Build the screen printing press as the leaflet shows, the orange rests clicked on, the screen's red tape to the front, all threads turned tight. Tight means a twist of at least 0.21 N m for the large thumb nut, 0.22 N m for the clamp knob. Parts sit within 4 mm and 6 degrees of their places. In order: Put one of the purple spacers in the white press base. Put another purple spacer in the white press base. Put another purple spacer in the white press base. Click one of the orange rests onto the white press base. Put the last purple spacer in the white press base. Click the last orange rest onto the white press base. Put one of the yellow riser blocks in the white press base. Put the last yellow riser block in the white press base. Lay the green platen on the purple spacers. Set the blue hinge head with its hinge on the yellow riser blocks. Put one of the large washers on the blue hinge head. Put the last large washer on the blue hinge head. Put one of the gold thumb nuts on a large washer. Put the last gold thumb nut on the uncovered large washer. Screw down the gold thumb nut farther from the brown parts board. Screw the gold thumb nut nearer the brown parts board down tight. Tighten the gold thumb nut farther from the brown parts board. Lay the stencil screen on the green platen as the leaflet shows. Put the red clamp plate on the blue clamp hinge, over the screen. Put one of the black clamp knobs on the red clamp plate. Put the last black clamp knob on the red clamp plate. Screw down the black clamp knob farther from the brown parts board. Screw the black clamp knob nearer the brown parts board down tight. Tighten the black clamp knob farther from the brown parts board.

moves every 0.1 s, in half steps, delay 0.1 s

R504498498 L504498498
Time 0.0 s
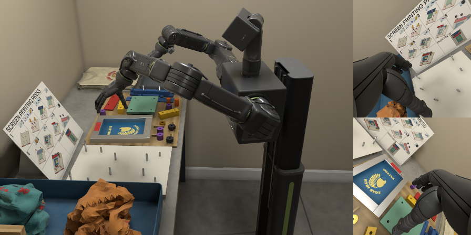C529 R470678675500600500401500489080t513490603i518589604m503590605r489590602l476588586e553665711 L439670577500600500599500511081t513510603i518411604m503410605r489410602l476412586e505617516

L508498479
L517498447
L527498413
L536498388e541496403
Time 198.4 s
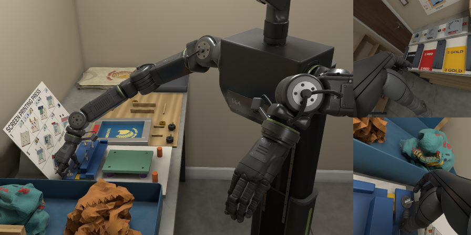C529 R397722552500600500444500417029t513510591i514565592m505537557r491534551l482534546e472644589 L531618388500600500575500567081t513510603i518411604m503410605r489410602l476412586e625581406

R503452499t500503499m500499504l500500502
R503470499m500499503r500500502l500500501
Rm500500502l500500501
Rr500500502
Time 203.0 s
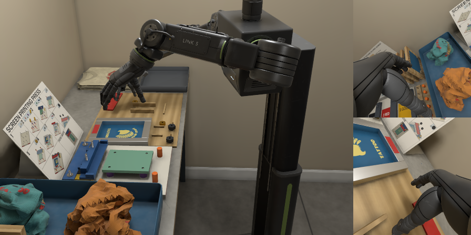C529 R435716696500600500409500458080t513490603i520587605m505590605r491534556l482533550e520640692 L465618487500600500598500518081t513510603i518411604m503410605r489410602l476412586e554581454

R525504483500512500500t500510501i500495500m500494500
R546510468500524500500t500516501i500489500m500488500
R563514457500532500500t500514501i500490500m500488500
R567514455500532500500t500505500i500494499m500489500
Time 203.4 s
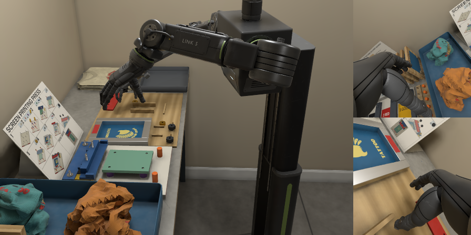C529 R440718692500600501405501469062t513503604i520576606m505579605r491534556l482533550e524634696 L464618487500600500598500518081t513510603i518411604m503410605r489410602l476412586e554581454

R565514454500530500500t500503500i500499499m500495500
R564514451497530501500t500503500i500501500m501500500
R568516446496534500500t500508500i500499500m500499500r500500499e542498512
R574516443497538501500t500501500i500497500m500498500e556518509
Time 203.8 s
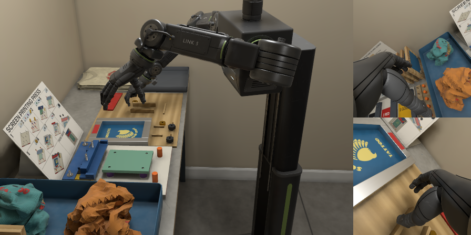C529 R452721684501600500401501487055t513508605i520576606m506575605r491534556l482533550e529628700 L464618487500600500598500518081t513510603i518411604m503410605r489410602l476412586e554581454

R581516440499542502500t500502500i500498500e569536504
R592518438501548503500t500497500i500498500
R601522434501554503500
R599522437502554501500
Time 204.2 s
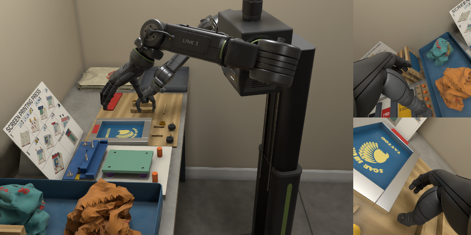C529 R466724672501600499401501514053t513507605i520573605m505573605r491534555l482533550e542636700 L465618487500600500598500518081t513510603i518411604m503410605r489410602l476412586e554581454

R589518443502548501500
R571516452502538501500
R554512463500528500500
R531508477
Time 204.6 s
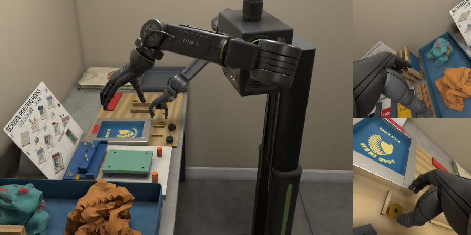C529 R479727663500600500408500538053t513507605i520572605m505573605r491534555l482533550e555647694 L465618486500600500598500518081t513510603i518411604m503410605r489410602l476412586e554580454

hold
hold
hold
hold
hold
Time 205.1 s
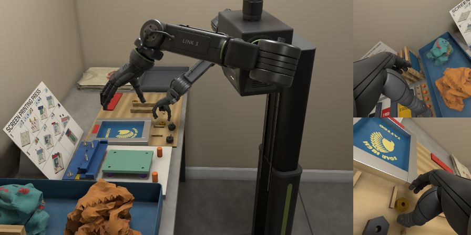C529 R481728662500600500409500541053t513507605i520572605m505573605r491534555l482533550e556648693 L465618487500600500598500518081t513510603i518411604m503410605r489410602l476412586e554580454

hold
hold
R503500502
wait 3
R500516500t500504500i500497500m500496500
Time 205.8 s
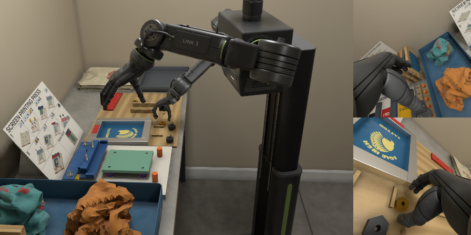C529 R481728662500600500409500541053t513507605i520572605m505573605r491534555l482533550e556648693 L465618487500600500598500518081t513510603i518411604m503410605r489410602l476412586e554581454

R499532502t500505500i500496500m500495500
R500538500i500496500m500495500
R500534500t500504500i500495500m500495500
Rt500504500i500495500m500495500
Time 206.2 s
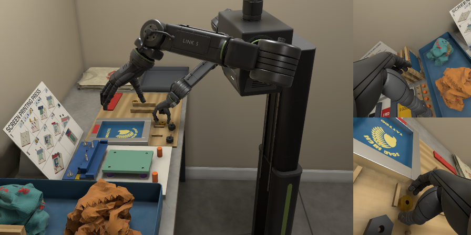C529 R481733662500600500409500541044t513511605i520568605m505568605r491534555l482533550e557651691 L465618487500600500598500518081t513510603i518411604m503410605r489410602l476412586e554581454

Rt500504500i500495500m500495500
R503502499t500504500i500495500m500495500
Rt500504500i500495500m500495500
Rt499504500i500494500m500495500
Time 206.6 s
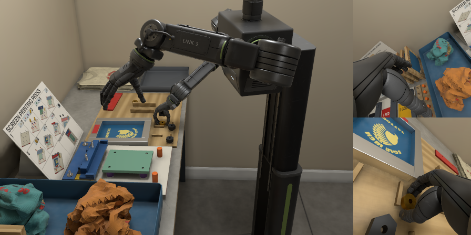C529 R481735662500600500409500541032t513516605i520561606m505561605r491534555l482533550e557653690 L465618487500600500598500518081t513510603i518411604m503410605r489410602l476412586e554580454

Rt499504500i500494500m500495500
Rt500504500i500494500m500495500
Rt500502500i500494500m500499500
Rt500504499i500498499m500498499
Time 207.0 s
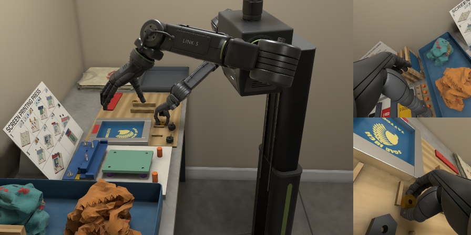C529 R481735662500600500409500541025t512518605i520555606m505556606r491534555l482533550e557653690 L465618486500600500598500518081t513510603i518411604m503410605r489410602l476412586e554580454

Rt501510497i500497498m500496498r500500499l500500499
Rt502515497i499495498m500494498r500500497l500500498
Ri499494498
Rt501513497i499493498m500494498l501500498
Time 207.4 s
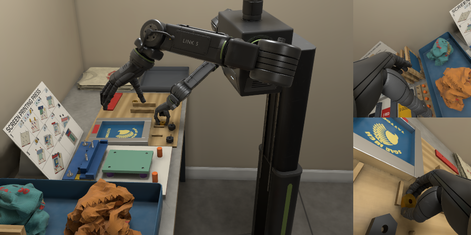C529 R481735662500600500409500541023t513521604i520556605m505556605r491533553l482533548e557653690 L465618487500600500598500518081t513510603i518411604m503410605r489410602l476412586e554581454

Ri499492498m500493498r500500498l501501498
R497486501r500500498
R489464502t501513496r500500498l500500498
R479436503t501514496r500500498l500500498e476464527
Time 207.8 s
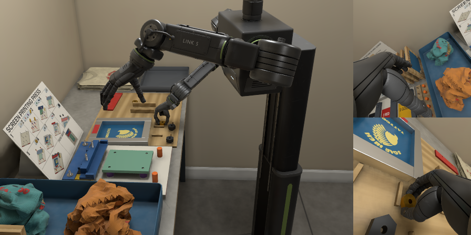C529 R480733662500600500409500541022t513520604i520555605m506556605r492533551l482534546e556652691 L465618487500600500598500518081t513510603i518411604m503410605r489410602l476412586e554581454

R469412504r500500498e466448535
R464400501t501515496m499493497r500501498l500501498e460440536
R463396502e460438534
R466404502e463442529
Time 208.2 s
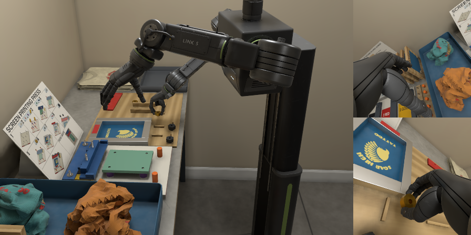C529 R475719663500600500409500541022t513521604i520555605m505555605r492534549l482534544e552645695 L465618487500600500598500518081t513510603i518411604m503410605r489410602l476412586e554580454

R473416502e466446523
R480436502i499492498r500501499l500501499e474460514
R490464501e486478508
Re493492503
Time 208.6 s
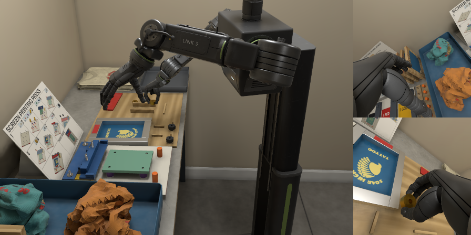C529 R470706663500600500409500541022t513521604i520555605m505555605r492535548l482535543e547636700 L465618487500600500598500518081t513510603i518411604m503410605r489410602l476412586e554580454

hold
hold
hold
B499501501
B496504505
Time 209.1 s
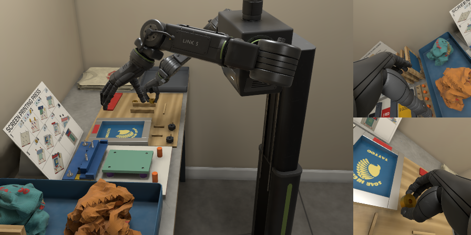C529 R470705663500600500409500541022t513521604i520555605m505555605r492535547l482535542e546635700 L465618486500600500598500518081t513510603i518411604m503410605r489410602l476412586e554581454

B495505506
R507496497502502501500
hold
R499500502
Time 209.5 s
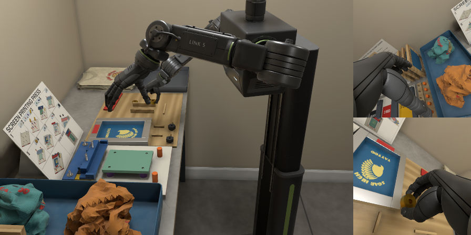C529 R471704660500600500408500540022t513521604i520555605m505555605r492535547l482535542e546635699 L468618484500600500598500519081t513510603i518411604m503410605r489410602l476412586e557581452

hold
hold
hold
hold
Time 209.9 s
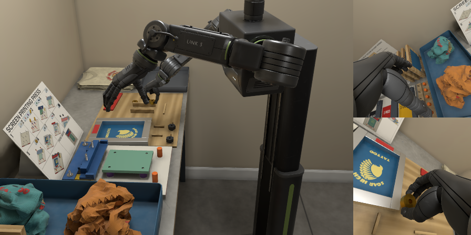C529 R470705661500600500409500540022t513521604i520555605m505555605r492535547l482535542e546635699 L467618485500600500598500519081t513510603i518411604m503410605r489410602l476412586e557581452

hold
hold
hold
hold
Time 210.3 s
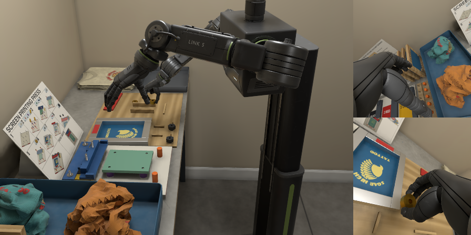C529 R470705661500600500409500540022t513521604i520555605m505555605r492535547l482535542e546635699 L467618484500600500598500519081t513510603i518411604m503410605r489410602l476412586e557581452

hold
hold
R503502499 L504504500
R503516499e498518499 L503518499e500518500
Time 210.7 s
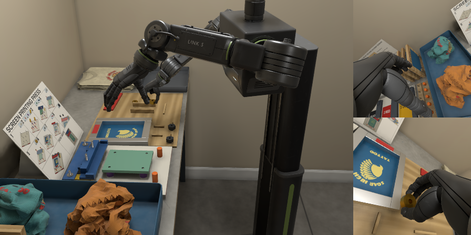C529 R470705661500600500409500540022t513521604i520555605m505555605r492535547l482535542e546635699 L467619484500600500598500519081t513510603i518411604m503410605r489410602l476412586e557581452

R502536501e500538500 L503536499e498536499
R502552501e501554498 L503552499e498550499
R500558500e499558497 L503558499e498554499
R503554499e499554497 L503554499e498552499
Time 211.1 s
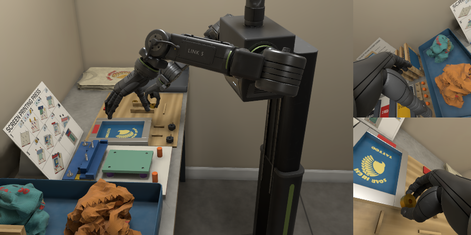C529 R470713661500600500409500541022t513521604i520555605m505555605r492535547l482535542e546643698 L467627484500600500598500519081t513510603i518411604m503410605r489410602l476412586e557588452

R503550499e500550500 L503550499e500548500
R503540499e499544502 L503542499e499546502
R503528499e497532505 L503528499e499538502
Re498518503
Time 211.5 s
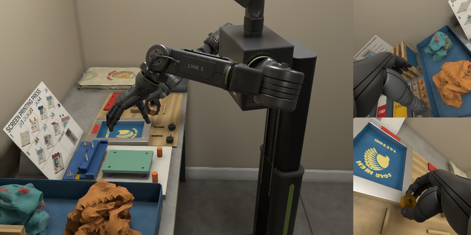C529 R470721661500600500409500540022t513521604i520555605m505555605r492535547l482535542e546651698 L467634484500600500598500519081t513510603i518411604m503410605r489410602l476412586e557596452

hold
hold
hold
R489474488500496500500
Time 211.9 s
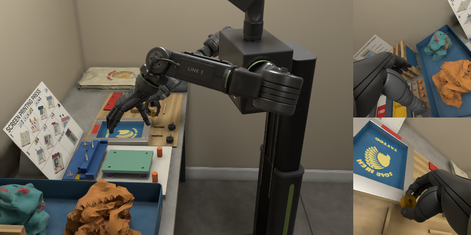C529 R470721661500600500409500540022t513521604i520555605m505555605r492535547l482535542e546652699 L467635484500600500598500519081t513510603i518411604m503410605r489410602l476412586e557597452

R471452475500492500500
R445456453500486500500
R422474436500480500500
R402490419500476500500
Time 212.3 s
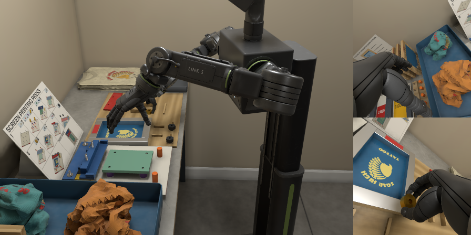C529 R462715654500600501406500534022t513521604i520555605m505555605r492535547l482535542e539654697 L467635484500600500598500519081t513510603i518411604m503410605r489410602l476412586e557597452

R389496406499472502500
R381496396499468502500
R379496392499468502500t500514496i498491497m501494498r500501499 L504500500
R380496390499468502500
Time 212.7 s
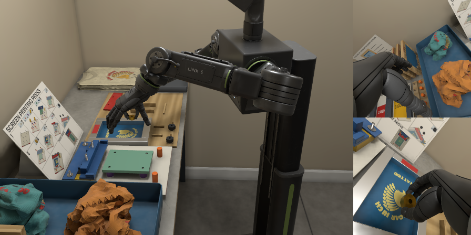C529 R445715640500600501402500520022t513521604i520555605m505555605r492535547l482535542e528667687 L467635484500600500598500519081t513510603i518411604m503410605r489410602l476412586e557597452

R381498393499468502500
R380498395499468502500
R381498396499468502500
R386496399499470502500
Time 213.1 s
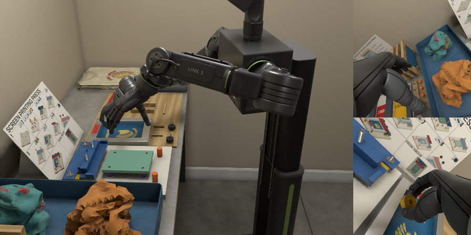C529 R421715620501600501400501499022t511520604i519555605m506555605r492536546l482535542e506675665 L467635484500600500598500519081t513510603i518411604m503410605r489410602l476412586e557597452

R397496408499472502500t502515496i499492498
R413498424498476503500
R433502441498482503500
R458504461499488502500 L503498502
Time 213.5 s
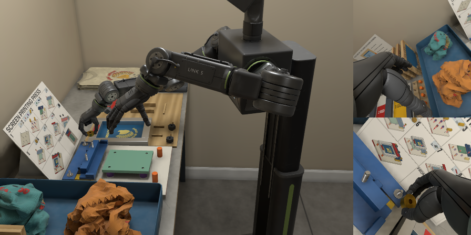C529 R404715606501600500401501484022t511520604i520555605m506555605r492536546l482535542e492672648 L467635484500600500598500519081t513510603i518411604m503410605r489410602l476412586e557597452

R480502480
hold
Rt503515497
hold
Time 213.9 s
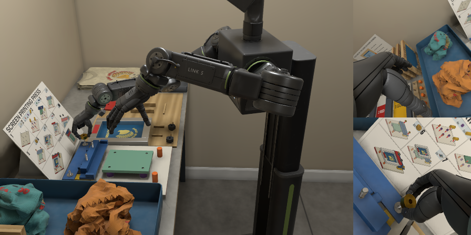C529 R401715603501600500402501481022t512520604i520555605m506555605r492536546l482535542e490671644 L467635484500600500598500519081t513510603i518411604m503410605r489410602l476412586e557597452

hold
R502504504499500502500
R500506504
R500512507
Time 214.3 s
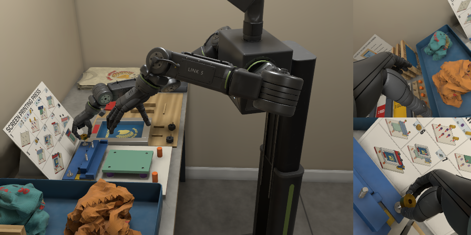C529 R401716604500600500402500481022t513520605i520555605m506555605r492536546l482535542e490671645 L467635484500600500598500519081t513510603i518411604m503410605r489410602l476412586e557597452

R500514504
R502518501
R502520501
R503520502
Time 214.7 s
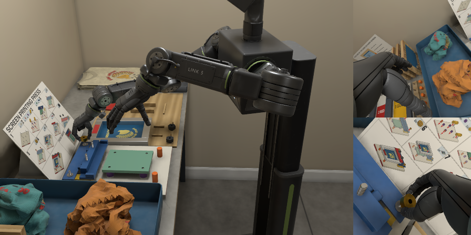C529 R401719604500600500402500481022t513520605i520555605m506555605r492536546l482535542e491672644 L467635484500600500598500519081t513510603i518411604m503410605r489410602l476412586e557597452

R502518501
R502512501
hold
hold
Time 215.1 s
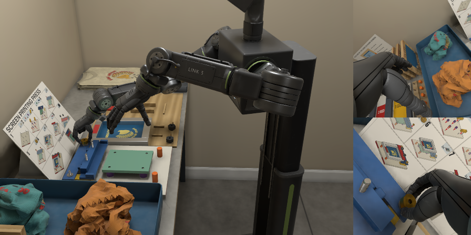C529 R401721604500600500402500481022t513520605i520555605m506555605r492536546l482535542e491672643 L468635484500600500598500519081t513510603i518411604m503410605r489410602l476412586e557597452

hold
R502500501t501512497i499494498m500496498
R502498501t500504499i500498499m500499499
R502496501t500499500i500501500m500501500
Rt500499500i500501500m500501500
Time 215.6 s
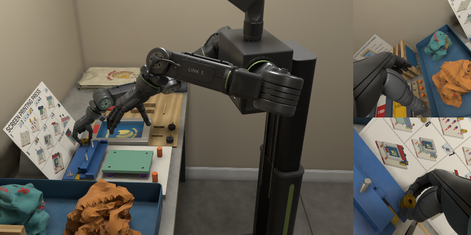C529 R401721604500600500402500481024t513519605i520555605m506556605r492536546l482535542e491672643 L467635484500600500598500519081t513510603i518411604m503410605r489410602l476412586e557597452

R503494502t500499500i500502500m500502500
R503490502t500498500i500503500m500503500
R503470502t500495500i500507500m500506500r500499501l500499501
R502444501t500491500i500511500m500511500r500497503l501498502
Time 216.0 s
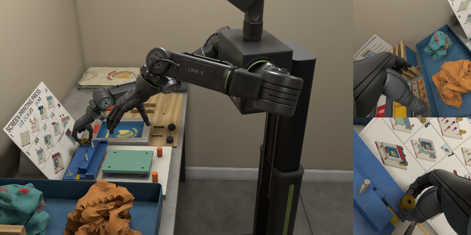C529 R401720604500600500402500481029t513517605i520558605m506558605r492536547l482535542e491672643 L467635484500600500598500519081t513510603i518411604m503410605r489410602l476412586e557597452

R503418499t500494500r500500504l500499503
R503404499r500499503l501498504e484470518
R503406502r500500505l500499505
R502418501
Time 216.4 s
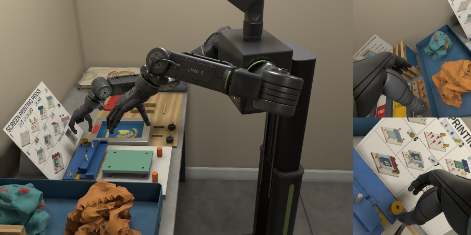C529 R401706604499600500402499481045t513510605i520568605m506568605r492534551l482533546e490669646 L467635484500600500598500519081t513510603i518411604m503410605r489410602l476412586e557597452

R503448502r500500503
R502472501m499500500r500500502l500500501
hold
hold
